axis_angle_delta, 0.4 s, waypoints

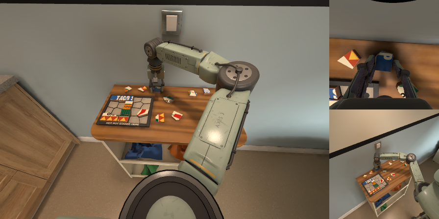R 808 121 875, 12 2 -99, 12 -99 -1, 48. Base. Camera 234 9 1341, 66 8 -75, 12 -99 0

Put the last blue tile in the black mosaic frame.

position: 0.0 0.1 0.9; rotation: -0.03 -0.02 -1.00 0.5; gripper: 3.9
